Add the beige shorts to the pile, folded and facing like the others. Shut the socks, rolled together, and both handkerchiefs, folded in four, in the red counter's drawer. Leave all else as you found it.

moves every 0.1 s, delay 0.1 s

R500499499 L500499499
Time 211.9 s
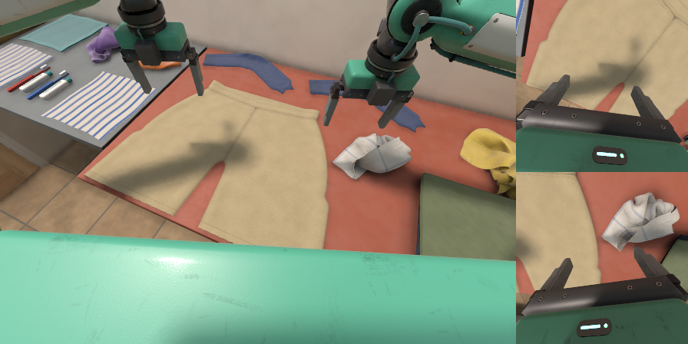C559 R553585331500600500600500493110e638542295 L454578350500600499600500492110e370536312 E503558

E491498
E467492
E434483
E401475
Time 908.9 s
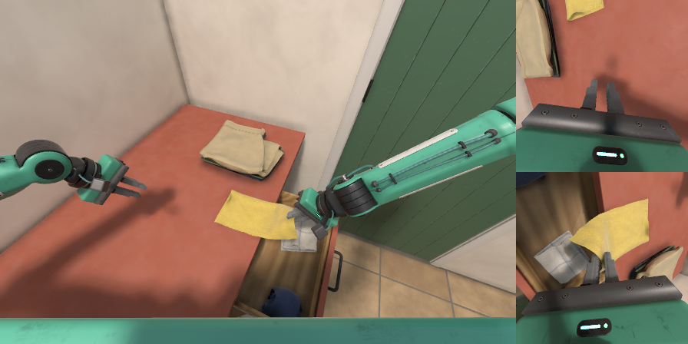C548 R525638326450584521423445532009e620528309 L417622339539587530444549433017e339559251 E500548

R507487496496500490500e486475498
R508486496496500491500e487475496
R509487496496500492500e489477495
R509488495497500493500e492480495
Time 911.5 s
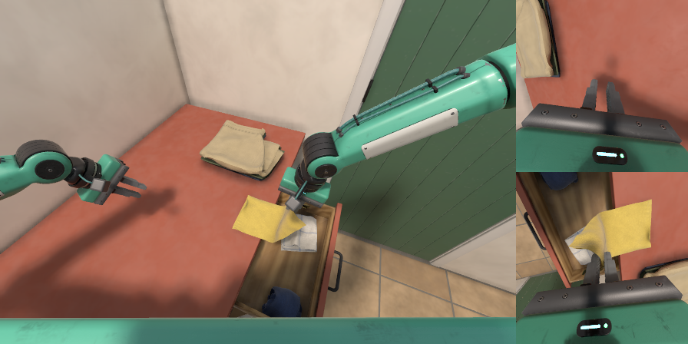C548 R524626327487599505409486539009e606518314 L417622339539587530444549433017e339559251 E500548

R487500504497500491500e474510515
R488500504497500491500
R488500504496500491500
R487500505496500491500
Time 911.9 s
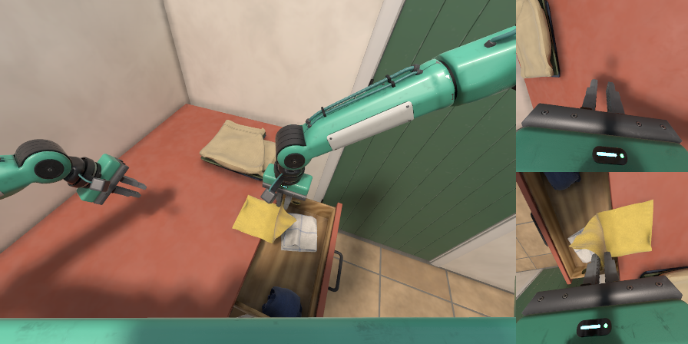C548 R518626329501600500408501539009e595521320 L418622339539587530444549433017e339559250 E500548

R486500505496500491500
R485502506497500491500
R483505506497500491500
R482509507497500491500e459510509
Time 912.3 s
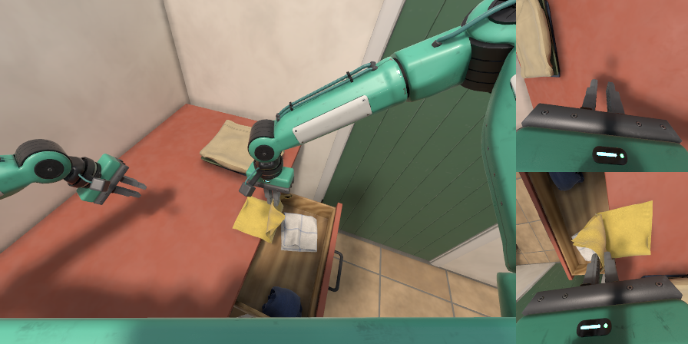C548 R511627332515599494409517538003e581523325 L418622339539587530444549433017e339559250 E500548

R482511507496500491500
R482513507496500491500
R484514506497500491500
R486516505497500491500
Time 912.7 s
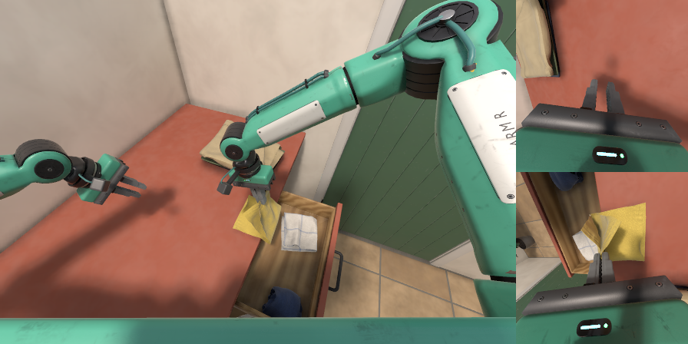C548 R503632335529595487412531537002e565528328 L418622339539587530444549433017e339559250 E500548

R487517504497500491500
R489516504497500492500
R492513503497500493500
R495510501498500495500e485522502
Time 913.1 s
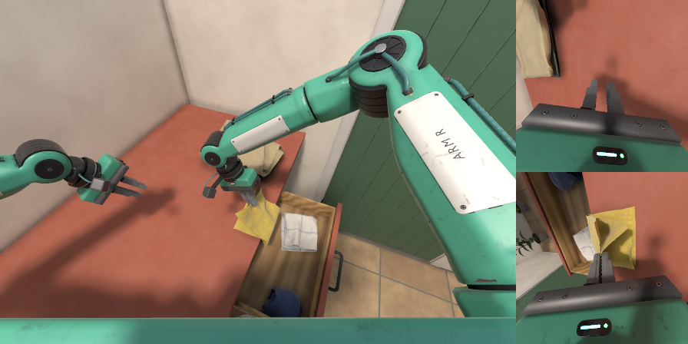C548 R497639338541590483417544535002e551538330 L418622339539587530444549433017e339559250 E500548

R497508500499500497500e493520502
R499504500e496512501
Re498506501
hold
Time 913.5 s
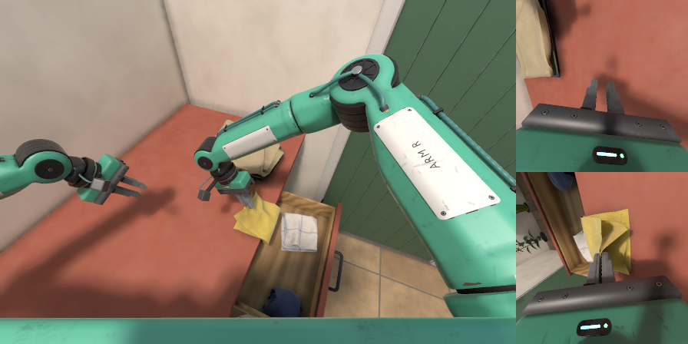C548 R495642338546587480420550534002e547544331 L418621339539587530444549433017e339559250 E500548

hold
hold
hold
hold
hold
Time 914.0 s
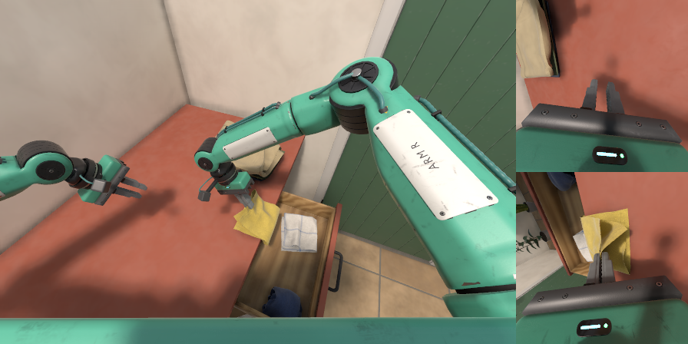C548 R495643338546587481420550534002e547546331 L418622339539587530444549433017e339559251 E500548

R500501499500500499500
R499502500499500498500e497514501
R498504500499500497500e496519501
R498505501499500497500e494517500
R497507501499500496500
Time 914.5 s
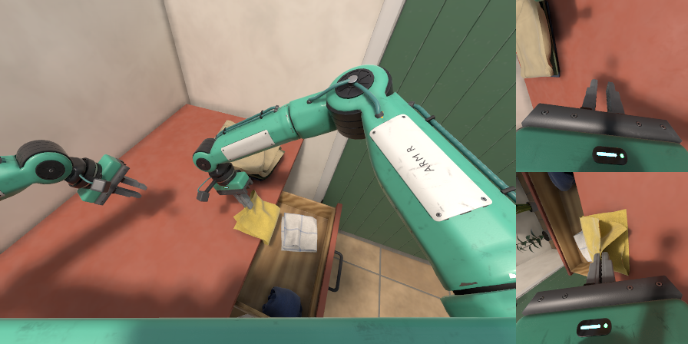C548 R494644339548585480421552533002e547549331 L418622339539587530444549433017e339559251 E500548

R497508501498500495500
R497509500498500494500
R498508500498500495500
R499507500498499496500
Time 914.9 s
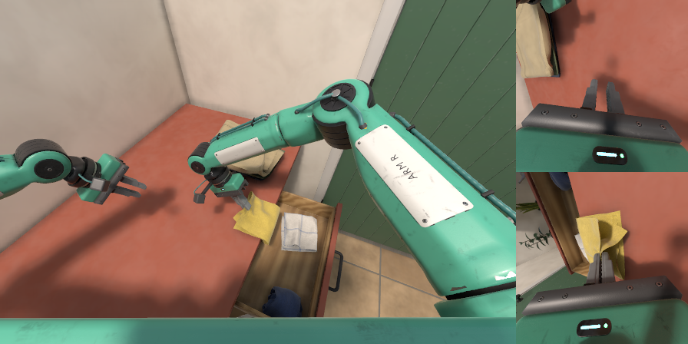C548 R493647340554581477425559532002e541555330 L418621339539587530444549433017e339559250 E500548

R500505500499500496500e492516498 Le500499502
R500504499499500497500e496516498
R501503499499500498500e497515499
hold
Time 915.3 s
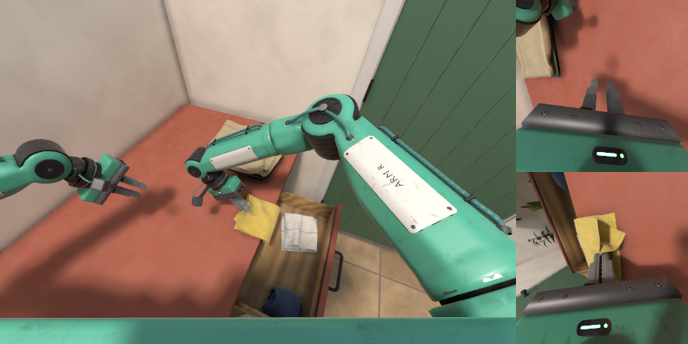C548 R492651340558577475429563530002e538561329 L418622339539587530444549433017e339559251 E500548

hold
hold
hold
R501498499500500500510
